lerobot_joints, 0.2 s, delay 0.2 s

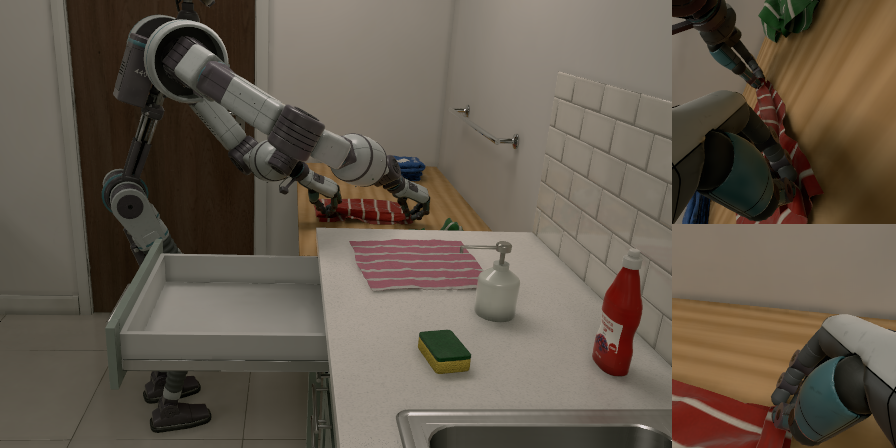R joints 70 68 -77 97 40 -27 89, 746 -380 841, 21 48 -85, 92 -39 0, 0, tips 22 52 152, 30 69 154, 6 69 153. L joints 56 -4 -85 101 -15 -107 41, 483 -264 840, 30 43 -85, -88 47 -7, 0, tips 22 -53 151, 30 -67 153, 6 -67 153. Torso joints 508. Base. Camera -367 -2105 1503, 41 85 -33, 91 -42 5
{"right_j1.pos": 70.0, "right_j2.pos": 67.5, "right_j3.pos": -76.9, "right_j4.pos": 97.0, "right_j5.pos": 39.8, "right_j6.pos": -27.1, "right_j7.pos": 88.7, "right_grip.pos": 0, "right_thumb_x.pos": 21.6, "right_thumb_y.pos": 51.8, "right_thumb_z.pos": 151.6, "right_index_x.pos": 29.6, "right_index_y.pos": 69.3, "right_index_z.pos": 153.7, "right_middle_x.pos": 6.1, "right_middle_y.pos": 69.2, "right_middle_z.pos": 152.8, "left_j1.pos": 56.3, "left_j2.pos": -3.9, "left_j3.pos": -84.5, "left_j4.pos": 101.3, "left_j5.pos": -14.6, "left_j6.pos": -107.1, "left_j7.pos": 41.5, "left_grip.pos": 0, "left_thumb_x.pos": 21.7, "left_thumb_y.pos": -53.2, "left_thumb_z.pos": 151.2, "left_index_x.pos": 29.8, "left_index_y.pos": -67.4, "left_index_z.pos": 152.9, "left_middle_x.pos": 5.6, "left_middle_y.pos": -66.9, "left_middle_z.pos": 153.4, "t1.pos": 508.1, "forward.pos": 0.0, "left.pos": 0.0, "turn_left.pos": 0.0}

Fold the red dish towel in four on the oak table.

{"right_j1.pos": 70.0, "right_j2.pos": 67.5, "right_j3.pos": -77.0, "right_j4.pos": 96.8, "right_j5.pos": 40.0, "right_j6.pos": -27.0, "right_j7.pos": 88.5, "right_grip.pos": 0, "right_thumb_x.pos": 22.1, "right_thumb_y.pos": 57.6, "right_thumb_z.pos": 149.6, "right_index_x.pos": 29.4, "right_index_y.pos": 63.9, "right_index_z.pos": 151.8, "right_middle_x.pos": 6.1, "right_middle_y.pos": 68.5, "right_middle_z.pos": 152.5, "left_j1.pos": 56.3, "left_j2.pos": -4.0, "left_j3.pos": -84.5, "left_j4.pos": 101.2, "left_j5.pos": -14.7, "left_j6.pos": -107.1, "left_j7.pos": 41.4, "left_grip.pos": 0, "left_thumb_x.pos": 22.9, "left_thumb_y.pos": -58.2, "left_thumb_z.pos": 149.6, "left_index_x.pos": 29.4, "left_index_y.pos": -63.8, "left_index_z.pos": 152.2, "left_middle_x.pos": 5.8, "left_middle_y.pos": -65.1, "left_middle_z.pos": 152.6, "t1.pos": 508.1, "forward.pos": 0.0, "left.pos": -0.1, "turn_left.pos": 0.0}
